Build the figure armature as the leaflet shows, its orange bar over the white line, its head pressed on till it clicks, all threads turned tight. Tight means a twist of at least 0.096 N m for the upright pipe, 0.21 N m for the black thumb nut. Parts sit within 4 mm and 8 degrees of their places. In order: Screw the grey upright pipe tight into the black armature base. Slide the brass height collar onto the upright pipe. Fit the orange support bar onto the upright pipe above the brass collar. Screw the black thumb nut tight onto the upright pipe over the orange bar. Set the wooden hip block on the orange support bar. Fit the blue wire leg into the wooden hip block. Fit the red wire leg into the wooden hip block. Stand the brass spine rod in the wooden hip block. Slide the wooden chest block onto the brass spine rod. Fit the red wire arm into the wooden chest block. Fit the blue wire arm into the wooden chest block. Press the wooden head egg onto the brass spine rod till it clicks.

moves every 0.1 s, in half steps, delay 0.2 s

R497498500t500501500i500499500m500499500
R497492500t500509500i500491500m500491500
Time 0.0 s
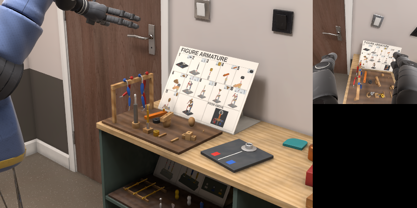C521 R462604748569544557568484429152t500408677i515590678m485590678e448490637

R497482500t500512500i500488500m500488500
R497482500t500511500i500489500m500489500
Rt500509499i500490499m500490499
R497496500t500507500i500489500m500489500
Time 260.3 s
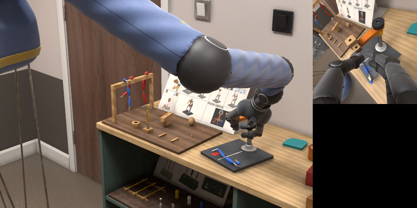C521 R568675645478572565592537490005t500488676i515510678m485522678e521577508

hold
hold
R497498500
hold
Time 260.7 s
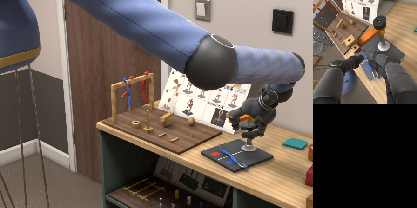C521 R568675645469573561590543495007t500486677i515510678m485522678e525578515

hold
hold
hold
hold
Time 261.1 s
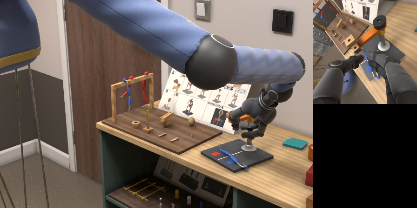C521 R569676645469573561590543495007t500486677i515510678m485522678e525578515

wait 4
R497498500500492503500
R499498501503488506500
R500498503501490504500
R497500500
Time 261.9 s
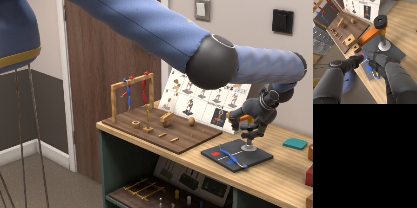C521 R569676645466572560590544498007t500486677i515510678m485522678e525578516

R496498499
R494498497
R497498497
R499500499
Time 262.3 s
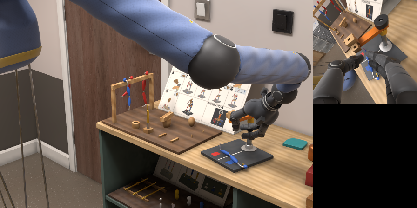C521 R569676645463571559589545501007t500486677i515510678m485522678e527579519

hold
hold
hold
hold
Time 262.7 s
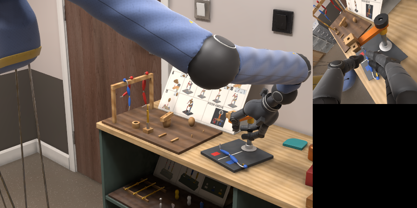C521 R569677645463571559589545501007t500486677i515510678m485522678e527579520

R509496479503498497500t500490500i500512500m500501500
R522498460504492493500t500486500i500516500m500504500
R525500454508484483500i500514500
R515502464512474473500
R507502476516462463500
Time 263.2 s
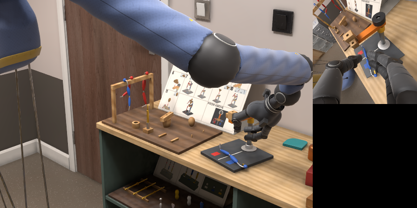C521 R571677641463571560590543504019t500479677i515518678m485523678e527577518

R501502487520454456500
R497504492520450453500
R494502492520448450500e508470491
R493502493520448450500
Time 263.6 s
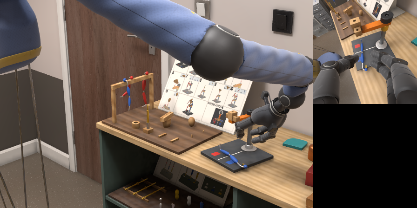C521 R574678636466573559593518531031t500472677i515526678m485525678e528572515

R494504492519448452500
R494506492517446453500
R497502492516446452500
R494502492517444450500
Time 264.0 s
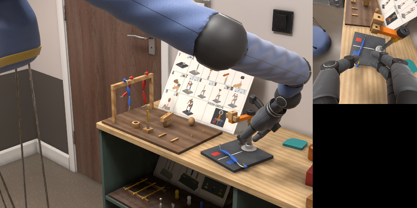C521 R573680634470576558574480564031t500472677i515526678m485526678e529565512

R493504493516444452500
R494504492515444453500
R493504493515444453500
R494504494515442453500
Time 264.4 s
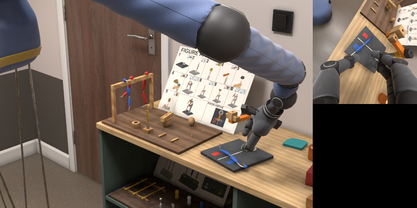C521 R573681633475579556532452582031t500472677i515526678m485526678e530560510

R496502493513442454500
R494504492510442455500
R494506492510442455500
R494504494510442455500
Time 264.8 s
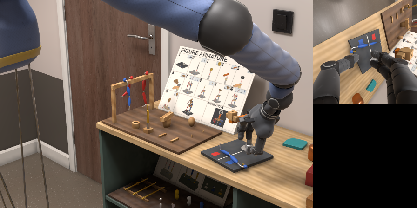C521 R572683631478581555479442578031t500472677i515526678m485526678e531556509

R496502493510442455500
R494502492509440456500
R494506492508440457500
R494510494506446462500
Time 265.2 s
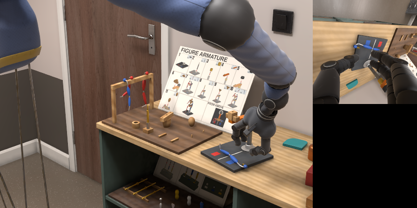C521 R572685630483583553432451555031t500472677i515526678m485526678e531553509

R493514499505454466500
R494518503502464474500
R494522503502476483500
R496518504
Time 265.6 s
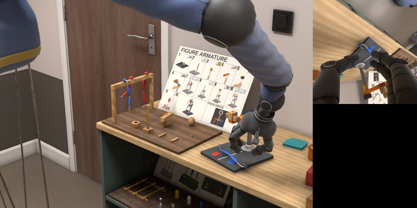C521 R571687629486585550406472520031t500472677i515526678m485526678e532552509

R496514501500496497500
hold
R497500500
hold
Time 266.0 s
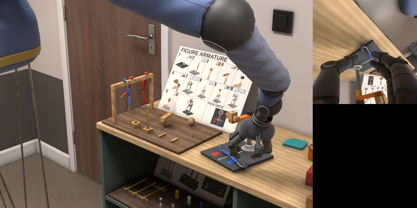C521 R571692629486586550403479509031t500472677i515526678m485526678e532556510

R497498500
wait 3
R488500519499502504500t500506500i500492500m500494500
R480504539497504509500i500490500
R474508550496504510500t500506500i500495500m500494500
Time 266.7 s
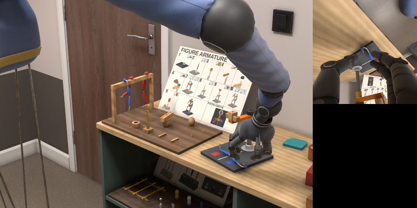C521 R571692630486586550403479509031t500472677i515526678m485526678e532556511

R476508549495504511500t500506500i500495500m500494500
R475510546496504510500t500503499i500499499m500497499
R478510540497504509500t500506498i500495499m500495498
R481512529497502506500t500502499i500499499m500498499
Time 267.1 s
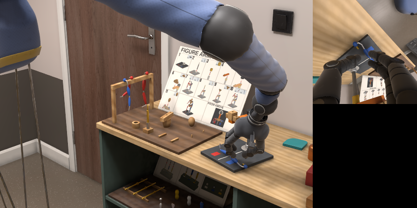C521 R567695638482586548405473512017t500479677i515518678m485519679e532563517

R485514522t500505499i500497499m500496499
R492512509t500506498i500496499m500495499
R494508503t500507497i500495498m500494498
Rt500497501i500502501m500503501
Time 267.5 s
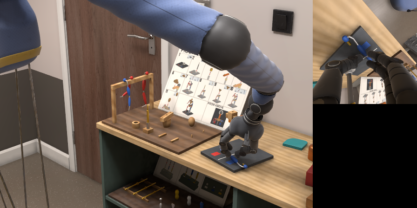C521 R563698645479586547406469514008t500485675i515515677m485514677e532570523

Rt500494503
Rt500493503i500505502m500505502
Rt500497501i500502501
hold
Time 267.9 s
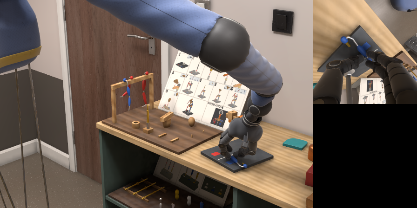C521 R563699646479586547406469514007t500485675i515514677m485514677e532570523

hold
Rt500506499i500494498m500503499
hold
Rt500506499i500494498m500504499
Rt500506499i500495499m500505501
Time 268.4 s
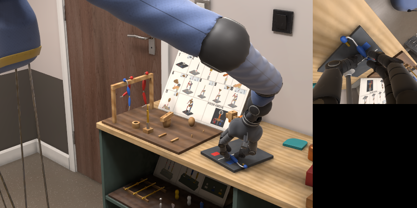C521 R563699646479586547406469514010t500483676i515516678m485516678e532570523

Rt500506499i500495499m500506501
Rt500506499m500506501
Rt500506499i500495499m500505501
Rt500507498i500494498m500503500
